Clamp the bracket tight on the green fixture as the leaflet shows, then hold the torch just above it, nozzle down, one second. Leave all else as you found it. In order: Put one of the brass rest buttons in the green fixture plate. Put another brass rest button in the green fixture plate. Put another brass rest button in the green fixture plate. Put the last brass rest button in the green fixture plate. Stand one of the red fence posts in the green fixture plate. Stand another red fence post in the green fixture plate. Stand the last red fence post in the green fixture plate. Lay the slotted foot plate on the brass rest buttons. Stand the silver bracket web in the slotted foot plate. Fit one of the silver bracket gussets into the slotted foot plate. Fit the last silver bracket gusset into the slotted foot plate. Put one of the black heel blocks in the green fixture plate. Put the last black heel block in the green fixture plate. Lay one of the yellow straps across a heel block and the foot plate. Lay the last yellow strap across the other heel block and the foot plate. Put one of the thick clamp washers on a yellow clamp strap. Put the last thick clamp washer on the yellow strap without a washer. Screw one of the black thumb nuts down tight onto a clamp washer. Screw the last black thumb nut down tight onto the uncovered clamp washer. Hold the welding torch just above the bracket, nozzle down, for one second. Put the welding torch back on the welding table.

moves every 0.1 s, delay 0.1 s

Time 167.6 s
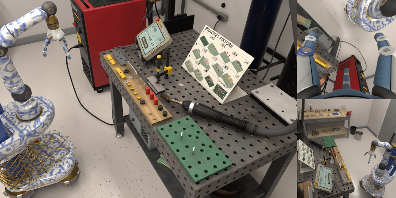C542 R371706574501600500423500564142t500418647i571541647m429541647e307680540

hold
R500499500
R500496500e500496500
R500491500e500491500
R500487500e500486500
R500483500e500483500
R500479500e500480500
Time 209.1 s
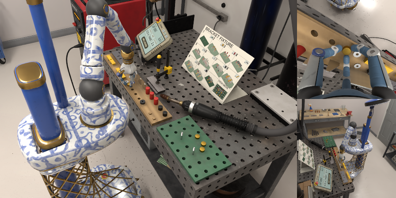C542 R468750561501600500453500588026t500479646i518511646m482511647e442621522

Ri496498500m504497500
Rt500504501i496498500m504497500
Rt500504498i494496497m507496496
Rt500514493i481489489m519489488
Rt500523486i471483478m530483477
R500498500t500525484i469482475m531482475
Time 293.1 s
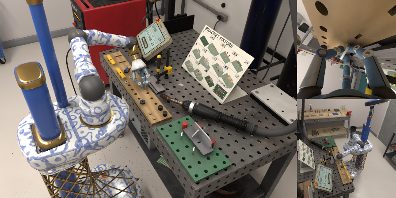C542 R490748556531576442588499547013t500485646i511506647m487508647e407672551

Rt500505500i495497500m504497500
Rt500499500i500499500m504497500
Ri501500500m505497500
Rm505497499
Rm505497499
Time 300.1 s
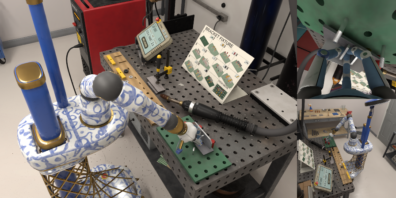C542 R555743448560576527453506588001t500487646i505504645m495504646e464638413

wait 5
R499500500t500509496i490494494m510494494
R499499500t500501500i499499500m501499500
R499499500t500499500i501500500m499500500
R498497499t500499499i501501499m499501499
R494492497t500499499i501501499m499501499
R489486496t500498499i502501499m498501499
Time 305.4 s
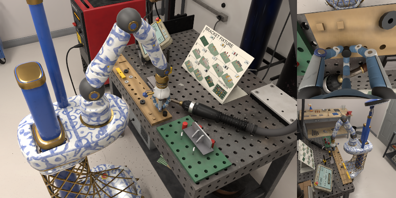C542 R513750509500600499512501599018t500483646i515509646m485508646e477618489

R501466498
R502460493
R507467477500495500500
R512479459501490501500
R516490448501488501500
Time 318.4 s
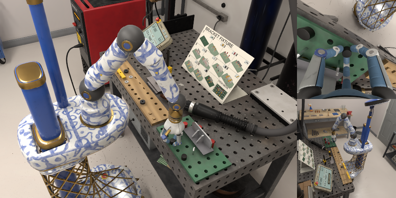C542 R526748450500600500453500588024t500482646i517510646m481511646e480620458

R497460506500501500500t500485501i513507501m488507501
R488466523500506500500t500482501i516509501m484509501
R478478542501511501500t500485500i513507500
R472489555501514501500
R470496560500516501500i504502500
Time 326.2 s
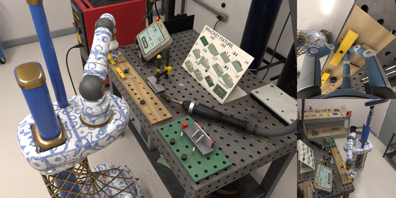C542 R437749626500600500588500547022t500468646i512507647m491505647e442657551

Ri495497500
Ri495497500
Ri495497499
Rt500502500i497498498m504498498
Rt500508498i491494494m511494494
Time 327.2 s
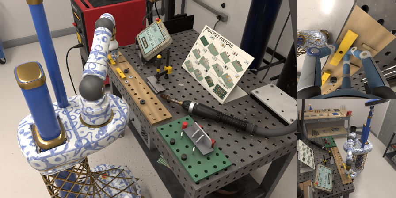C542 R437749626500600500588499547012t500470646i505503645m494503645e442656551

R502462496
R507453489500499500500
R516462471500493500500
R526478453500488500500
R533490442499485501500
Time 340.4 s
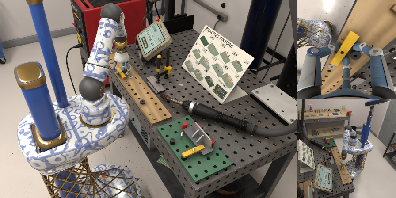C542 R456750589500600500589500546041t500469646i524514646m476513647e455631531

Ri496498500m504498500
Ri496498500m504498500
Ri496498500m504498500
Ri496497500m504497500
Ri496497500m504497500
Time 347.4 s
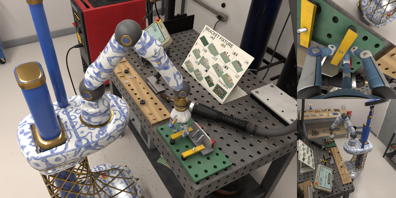C542 R535742459506600496454506588012t500471646i506503646m495504646e479618463

R500505500
R500504500
R500504500
R500504500
R500505500
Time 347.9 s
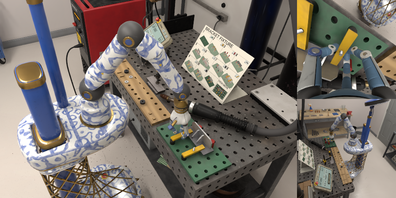C542 R535745459506600496454506588012t500471646i506503646m495504646e481619462

R500505500
R500505500
R499503500
hold
R500499500
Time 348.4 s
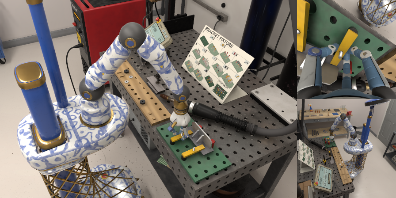C542 R535747459506600496454506588012t500471646i506503645m495503646e482620462

hold
R500500500
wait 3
Rt500512496i487492491m514492491
R500499500t500504499i495497498m505497498
R500498500t500499500i501500500m499500500
R500496500t500499500i501501500m499500500
R500488500t500499499i501501499m499501499
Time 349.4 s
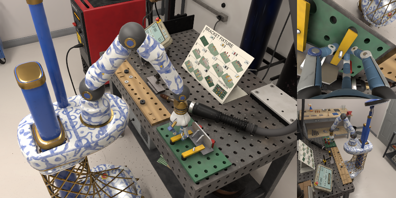C542 R535746459506600496454506588015t500469647i507504646m494504647e482620462

R499479501t500498499i501501499m498501499
R494474509t500495500i506503500m494503500
R488475519500501501500t500489500i516509500m484509500
R478483535i519511501m480511501
R470493549501501502500t500496500
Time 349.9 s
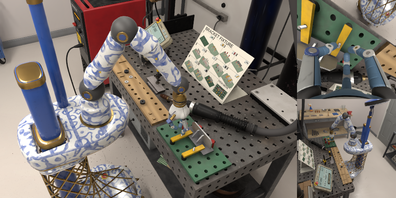C542 R532737462506600496454506589029t500463646i513508646m488508646e474615465

R465499555501501502500t500501500
R464500557501501502500t500504500
R464500557501501503500t500504500
R464500557502501503500t500504500
R464501556502502502500t500504500
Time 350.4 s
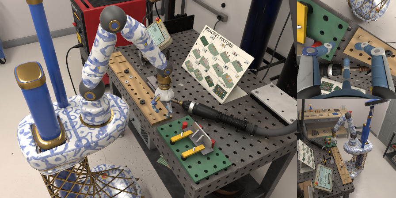C542 R515735490504600497456505590053t500461646i528516647m472517647e464610476

R463500557502502502500t500505500
R464500558
R465500557501501502500t500502500
R464501557501501502500
R464501557501501502500
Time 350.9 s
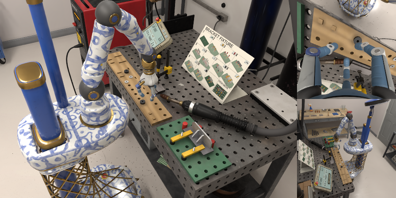C542 R496735519502600498458502591050t500467646i528516647m472517647e459609485

R464500557
R464500557501501501500
R464501557501501501500
R464501557501501501500
R466502555501502501500
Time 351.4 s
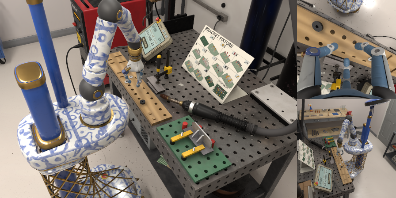C542 R477735548501600498460502592050t500467646i528516647m472517647e459612498

R469505549
R479513534
R489520518
R496519507
R498515502
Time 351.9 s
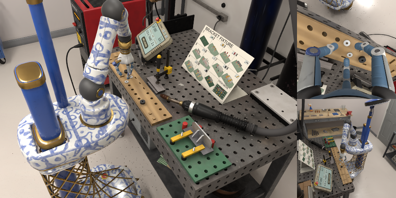C542 R464741569500600499461501592050t500467646i528516647m472517647e461620515

R500510500
R501507499
hold
hold
hold
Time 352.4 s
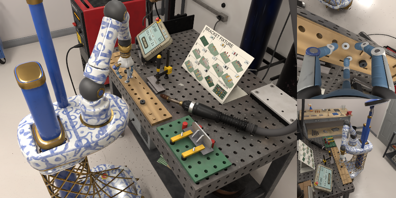C542 R464745569500600499461500592050t500467646i528516647m472517647e461622516

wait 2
R500504499t500504500i496497500m505497500
R500508498
R500510497501500499500t500504500i496497500
R500510498t500504500i496498500m505497500
R499508498t500504500i495498500m505497500
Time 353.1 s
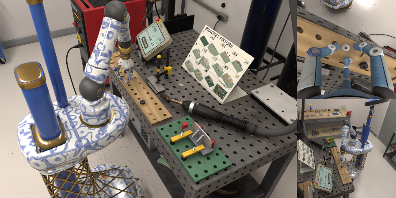C542 R464748569500600500461500592041t500471646i525514647m476514647e462622517

R500506499t500504500i495498500m505497500
Rt500504500i496498500m505497500
Rt500504500i496497500m505497500
Rt500504500i496497500m505497500
Rt500504500i496497500m505497499
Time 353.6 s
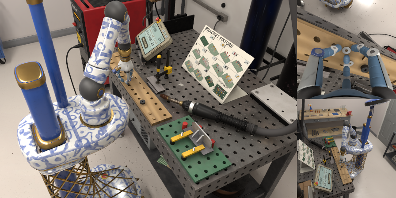C542 R464750569501600501461500592028t500477646i519511647m482511647e462623519

Rt500504500i495497500m506496499
Rt500504500i495498500
Rt500504501i495498500m505496500
Rt500504500i495497499m505496499
Rt500501500i499499500m506495499
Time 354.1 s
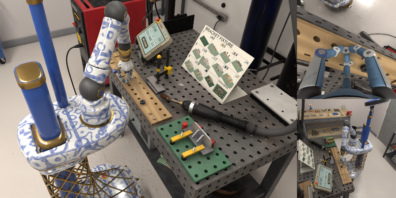C542 R464750569501600501461499592016t500483647i512507647m486509648e462623519

Rt500499500m504496499
Rt500505498i495497497m506496496
Rt500507497i492495496m508494495
Rt500507497
Rt500505498i492496496m508495496
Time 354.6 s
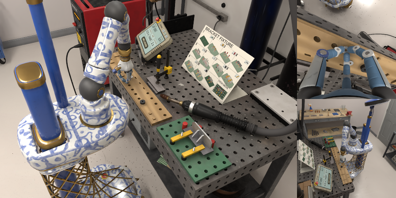C542 R464750568501600501461500592009t500487646i510505646m489507647e462623519

R500500500t500506497i491495495m509494495
R500491500t500507497i490494494m510494494
R500479500t500508496i489494493m511493493
R503464496t500509496i488493493m512493493
R507456489
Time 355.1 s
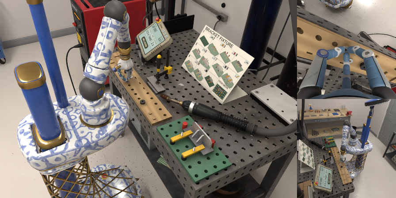C542 R464746568501600501461500592009t500487646i510505646m489506647e461621516

R518465472
R528479455500499501500
R534491446
R535496444499499500500
R535498443499499500500
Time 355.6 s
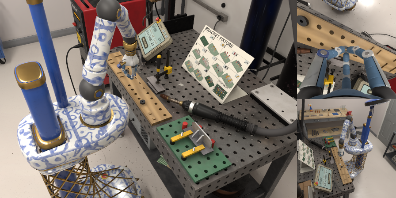C542 R474732552500600501461499592009t500487646i509506646m489506647e457611497

R536499443499498500500
R536499443
R535499443499499500500
R535499443
R536499442499499500500
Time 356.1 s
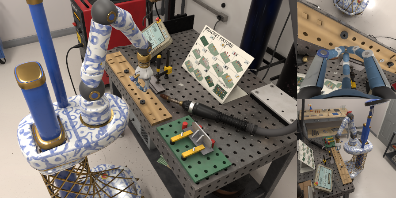C542 R493731523500600501458499591009t500487646i509506646m489506647e455608484

R536499443499499499500
R537499442499499499500
R536499442499499499500
R536500442499499500500
R537500442499499499500
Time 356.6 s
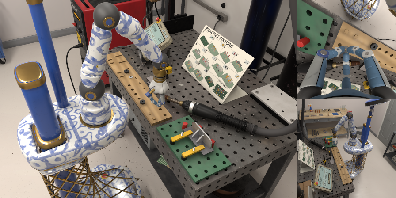C542 R511730494499600501457499590009t500487646i509506646m489505647e459608476

R537499442499498499500
R536499443
R536500442
R536500442499499499500
R535500443
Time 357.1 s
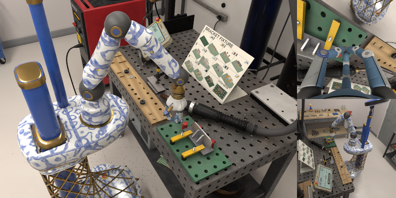C542 R532730461499600501455499589009t500486646i509506646m489505647e473614464

R534500445499499499500
R532500449499499499500
R525503460
R517508473
R509511486
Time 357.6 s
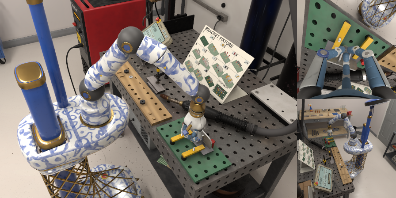C542 R546730438499600500453499588009t500486646i509506646m489505647e482621455

R503512495
R500509500
R500507501
hold
hold
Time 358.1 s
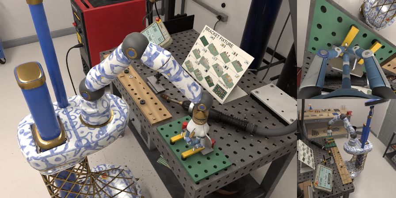C542 R548735435500600500453500588009t500486646i509506646m489505647e485625453

hold
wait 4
R499500499
R498501499
R497502499
R498502499
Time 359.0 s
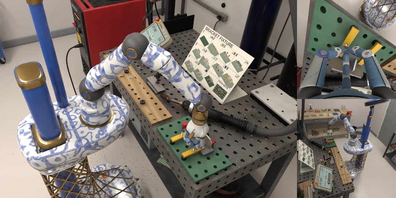C542 R548736434500600500453500588009t500486646i509506646m489505647e485625452

R499501499
R500501500
R500501501
R500502501
hold
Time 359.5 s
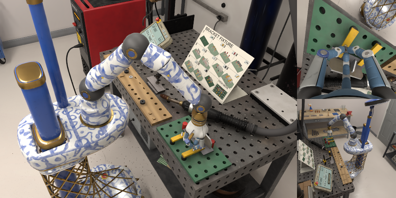C542 R548736434500600500453500588009t500486646i509506646m489505647e486625452

R500501500
R500501500
R500502500
R500502499
R500503499
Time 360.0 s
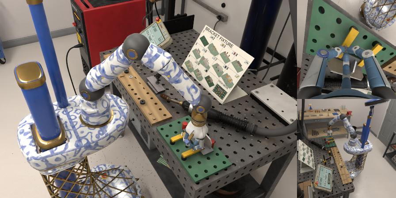C542 R548737434500600500453500588009t500486646i509506646m489505647e486625452

R500504500t500507497i491494495m511495494
R499505500t500506497i492495496m509496495
R499505500
R500505500
R500505500
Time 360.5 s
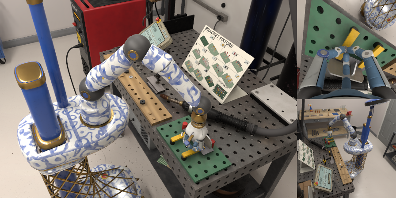C542 R548740434500600500453500588009t500487646i509506646m488506647e487626452

R500499500
hold
hold
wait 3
R500498500t500505497i493495495
R500497500t500499499i500499498m502500498
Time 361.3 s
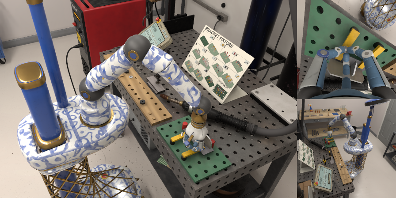C542 R548740434500600500453500588009t500487646i509506646m489506647e487626452

R500497500t500488501i512506500m491507500
R499496500t500481501i519510501m483511500
R500488500t500483501i518510501
R499481502
R492482515500499500500
